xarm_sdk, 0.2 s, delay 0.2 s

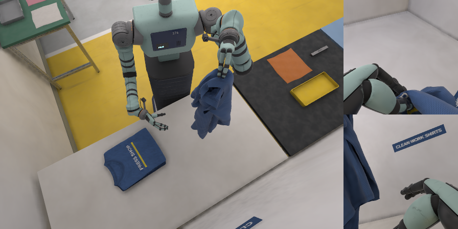R 441 -96 1072, 10 96 -28, 94 0 33, 81, tips 13 -10 103, 18 89 104, 3 90 105. L 499 100 1566, 80 -29 -52, -49 18 -85, 1, tips 12 -28 105, 18 -41 105, 4 -42 106. Base. Camera 792 -96 2051, -36 4 -93, 18 98 -3
right.set_servo_cartesian([441.3, -96.4, 1071.5, 130.1, -64.4, 136.8])
right.set_gripper_position(850)
right.move_thumb(12.6, -10.4, 103.3)
right.move_index(17.8, 89.0, 104.3)
right.move_middle(3.4, 89.6, 105.3)
left.set_servo_cartesian([499.0, 100.5, 1565.5, -121.4, -0.1, -110.0])
left.set_gripper_position(7)
left.move_thumb(12.3, -28.4, 105.2)
left.move_index(17.8, -41.2, 105.2)
left.move_middle(4.3, -42.2, 105.8)
base.move(0.0, 0.0, 0.0)

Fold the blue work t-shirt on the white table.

right.set_servo_cartesian([446.1, -63.8, 1046.1, 132.7, -79.2, 130.1])
left.set_servo_cartesian([498.1, 100.5, 1587.1, -120.2, -0.4, -110.1])
left.set_gripper_position(3)
left.move_thumb(16.6, -62.0, 88.4)
left.move_index(14.9, -21.4, 95.2)
left.move_middle(4.2, -30.6, 98.9)
